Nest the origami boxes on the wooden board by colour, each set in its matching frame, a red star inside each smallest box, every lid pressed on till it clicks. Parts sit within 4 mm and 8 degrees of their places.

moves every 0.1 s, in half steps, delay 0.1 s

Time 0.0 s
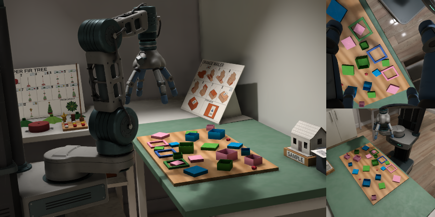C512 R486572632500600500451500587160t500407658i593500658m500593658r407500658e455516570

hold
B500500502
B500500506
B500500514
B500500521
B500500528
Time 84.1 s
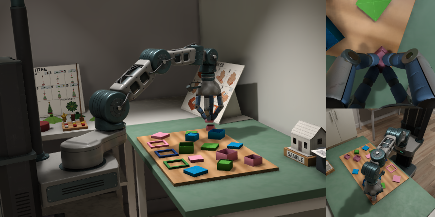C512 R545616731500600499528501596016t500483658i518500657m500518658r483500658e491549684

R503500501502500499500
hold
hold
hold
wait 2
R502498499
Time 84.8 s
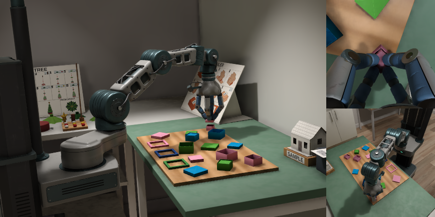C512 R545616731500600500527500596016t500483658i518500657m500518658r483500658e491549684

hold
hold
hold
R495506498504500490500
R487514495509500481500
R484512492510500478500
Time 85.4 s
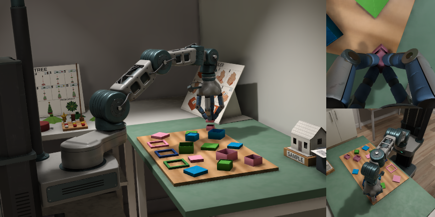C512 R545617731504600502528497596016t500483658i518500657m500518658r483500658e486543683

R491512493509500481500e449464493
R498512496
R496512502
R503508501
R505504502
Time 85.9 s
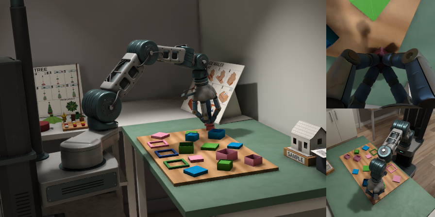C512 R544620730514599507527489596016t500483658i518500657m500518658r483500658e479539682

R505500502
R508502503497500503500
R509504505493500514500
R509506505490500522500
R510508502491500519500
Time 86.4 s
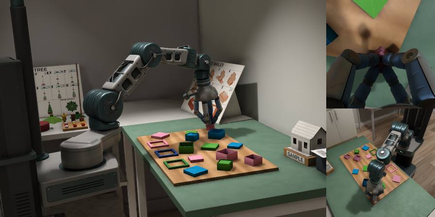C512 R545621731508600504527494596016t500483658i518500657m500518658r483500658e486545684

R505506502495500513500
R501502502496500506500
hold
R500500500
hold
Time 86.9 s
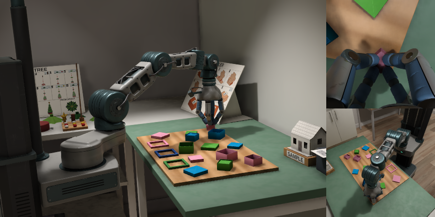C512 R546622731500600499528501596016t500483658i518500657m500518658r483500658e491551685

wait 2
R500502500
R503506501
R503508501
R502508499
R500506500
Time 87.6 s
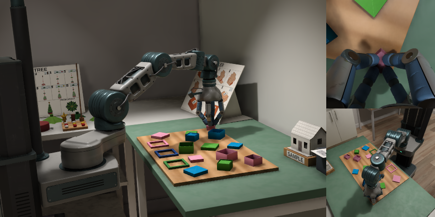C512 R546623731500600499528501596016t500483658i518500657m500518658r483500658e491551685

R500504500
R500494500
R500482500
R500470500
R499466498
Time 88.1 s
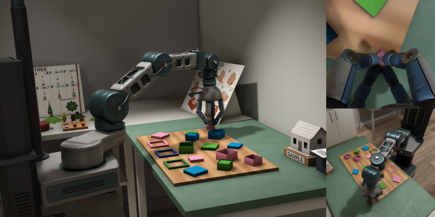C512 R546621731501600499528500596016t500483658i518500657m500518658r483500658e491551685

R500478500
hold
R500498500
hold
hold
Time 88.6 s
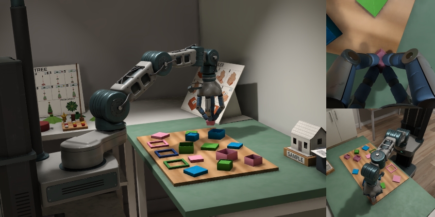C512 R546617731500600499528501596016t500483658i518500657m500518658r483500658e491550685

hold
R505490485500504500500
R508478466500508500500
R513468436500512500500
R516468413501516502500
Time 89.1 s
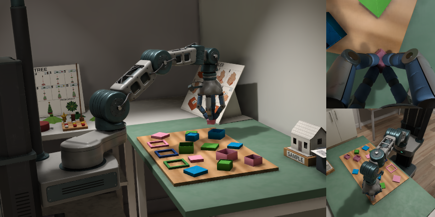C512 R547614727501600499531500595016t500483658i518500657m500518658r483500658e490545681

R521478398501518502500
R521490394500518500500e488462451
R521498394500516500500
R518500393498516501500
R524500390498516501500
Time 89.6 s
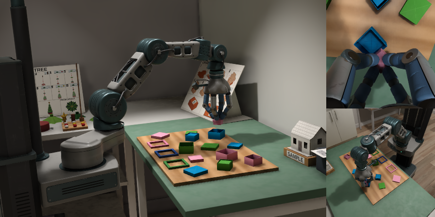C512 R552610703500600500544500590016t500483658i518500657m500518658r483500658e488536670

R522500391498518501500
R520500392500518500500
R520500392500516500500
R523500393498516501500
R523500393498518501500
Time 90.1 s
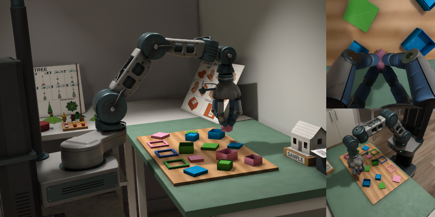C512 R558610672500600500558500581016t500483658i518500657m500518658r483500658e490530654

R522500391500518500500e511502459
R520500392500516500500e513502458
R521500394500516500500
R523502393498518501500
R522504391498518501500
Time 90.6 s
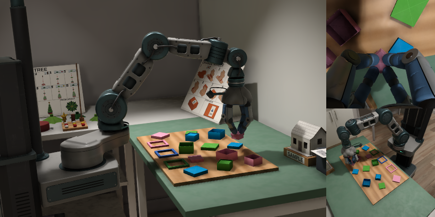C512 R564610644500600500570500571016t500483658i518500657m500518658r483500658e494530642

R521508394499516498500
R522510396499516498500
R518510404500516500500
R515510427500514500500
R509508453499512498500
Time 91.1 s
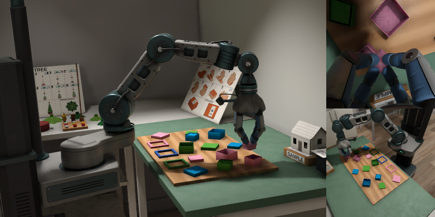C512 R569612619500600500579500561016t500483658i518500657m500518658r483500658e499532632

R504502479
R501500493498502501500
hold
hold
R499500503
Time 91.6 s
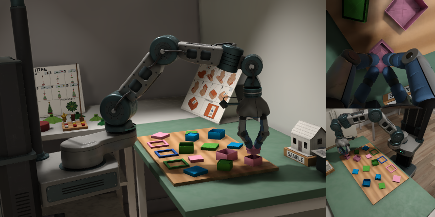C512 R570613613500600499582501557016t500483658i518500657m500518658r483500658e501533628

hold
hold
R499500503
hold
hold
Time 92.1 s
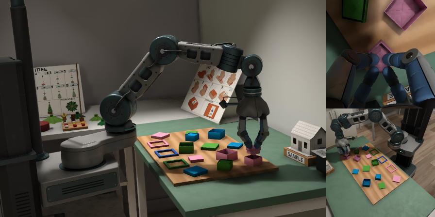C512 R570613614500600499582501557016t500483658i518500657m500518658r483500658e501533629

hold
R499510498502500499500
R499520498
R499526498
R500526500
R498522501
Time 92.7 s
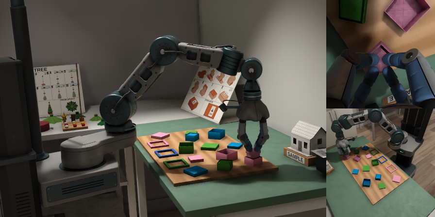C512 R570617613500600500582500557016t500483658i518500657m500518658r483500658e502534628

R500518500
R500514500500502500500
hold
R500504500
hold
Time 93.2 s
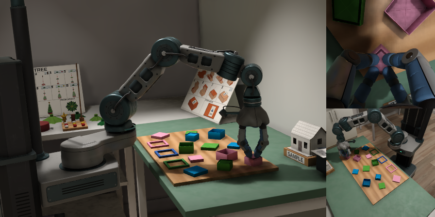C512 R570621613500600500583500556016t500483658i518500657m500518658r483500658e502534628

R500500500
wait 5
R499500498
hold
hold
hold
hold
Rt500501499i497500499m500497499r503500499
Rt500498499i501500499m500500499r499500499
Rt500496500i503500500m500503500r496500500
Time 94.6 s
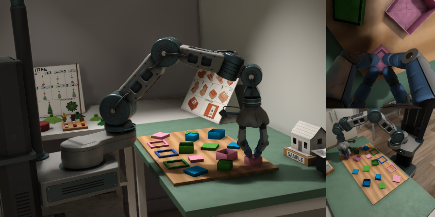C512 R570621613500600500583500556016t500483657i518500657m500518657r483500657e502534628

Rt500496500i504500500m500504500
hold
Rm500501500
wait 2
R500490500t500494500i505500500m500505500r494500500
R498480501500502500500
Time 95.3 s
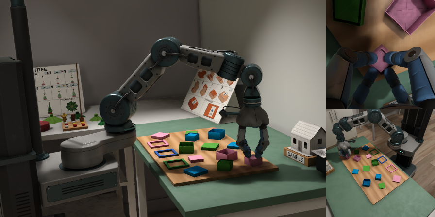C512 R570621613500600500583500556023t500479657i522500657m500521657r479500658e502534628

R483476507500506500500m500505500
R464478513500512500500
R436484522500518500500
R416492528500520500500e428470534
R406498535500522500500
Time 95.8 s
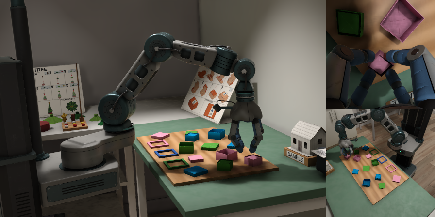C512 R560616616501600500588499548035t500473657i526500657m500527657r473500658e491528633

R402502536501522502500
R402504534501522502500
R402504534501522502500
R406506535499522503500
R414506532499520503500
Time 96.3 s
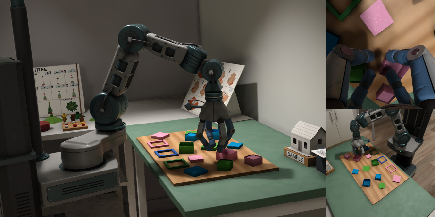C512 R537617625501600501595499531035t500473657i526500657m500527657r473500658e473521640

R434506523501518502500
R456504514501514502500
R481502506501508502500
hold
hold
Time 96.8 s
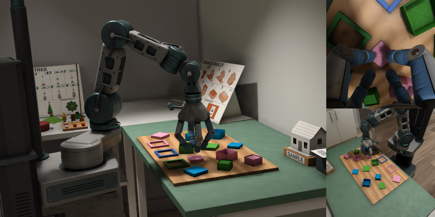C512 R522618630500600501599499517035t500473657i526500657m500527657r473500658e460518644

hold
R501514502498500501500
R500528504
R499534503
R500528500
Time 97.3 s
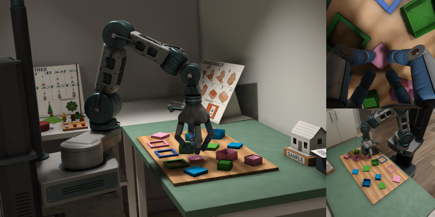C512 R522622630500600500599500517035t500473657i526500657m500527657r473500658e463519644

R500520500
R500512500
hold
hold
hold
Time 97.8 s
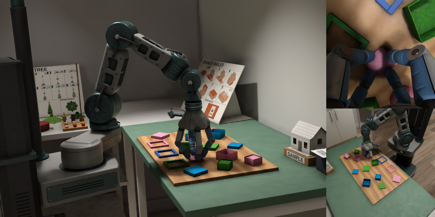C512 R522626630500600500599500517035t500473657i526500657m500527657r473500658e464520644

Rt500503500i497500500m500497500r504500500
R500502500t500504500i495500500m500495500r505500500
Rt500504500r505500500
Rt500504500i495500500m500495500r506500500
Rt500499500i501500500m500495500r505500500
Rt500501500i499500500m500499500r502500500
Rt500503498i494500497m500495497r506500497
Ri494500498
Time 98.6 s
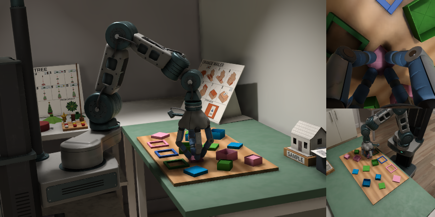C512 R522625630500600500599500517027t500477657i523500658m500522657r478500658e464520644

hold
Rm500495498
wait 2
R500490500
R502474499500498500500
R517456495500492500500
R536448487500488500500
R564454478500484500500
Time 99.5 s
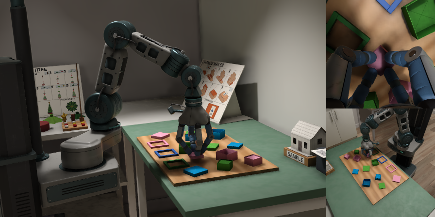C512 R524619630500600500598500520027t500477657i523500658m500522657r478500658e463519644

R585466469500480500500
R597484466500478500500
R598496466500478500500
R598504466500478500500
R598506466500478500500
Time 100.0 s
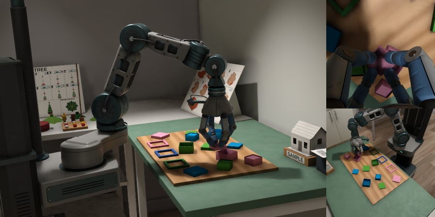C512 R544613623500600500593501536027t500477657i523500658m500522657r478500658e479523638

R597508466501478497500
R588508468501480497500e572542470
R566508477501482497500
R542506487499486498500
R520502492499492498500
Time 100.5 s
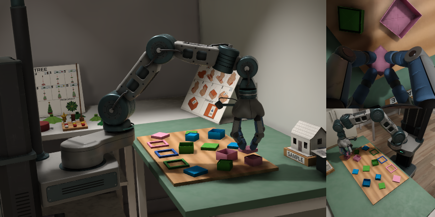C512 R567615615499600500585501553027t500477657i523500658m500522657r478500658e499533630

hold
hold
hold
R506504500502500506500
R512508497504500514500
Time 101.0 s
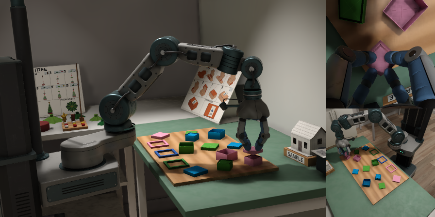C512 R570615614500600500583500556027t500477657i523500658m500522657r478500658e503534628

R512512497504500516500
R506512498504500514500
R502512499501500508500
R500512500
R496508502501500502500
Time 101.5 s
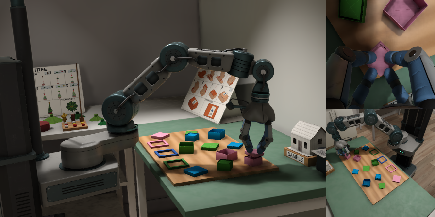C512 R572618613489599502582508556027t500477657i523500658m500522657r478500658e509539625

R494502500
R494502500499500498500
R494502500498500496500
R491502504498500490500
R492506501498500484500
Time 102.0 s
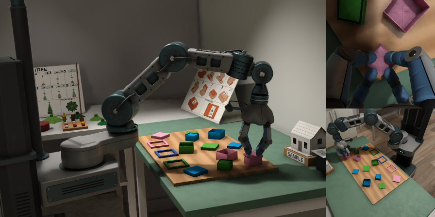C512 R570619613490599502583507556027t500477657i523500658m500522657r478500658e507538627

R492504501498500484500
R496504502497500488500
hold
hold
hold
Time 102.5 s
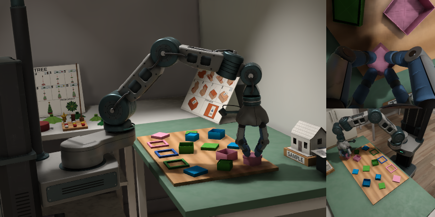C512 R569620614500600500583500556027t500477657i523500658m500522657r478500658e502535629

R500504500
R498508501
R498510501
R500508500
hold
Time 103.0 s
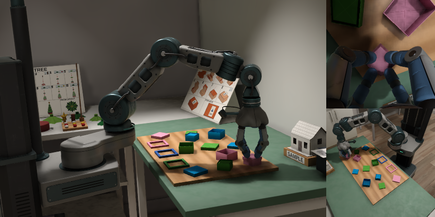C512 R569622614500600500583500556027t500477657i523500658m500522657r478500658e502535629

hold
R500494500
R500482500
R502470499
R500466500
R500478500
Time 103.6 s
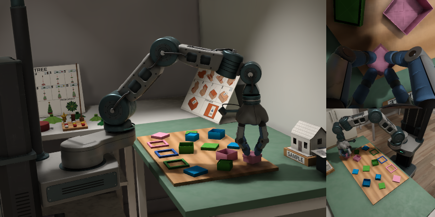C512 R569617614500600500583500556027t500477657i523500658m500522657r478500658e501533629

hold
R499498498
hold
hold
hold
R499492503
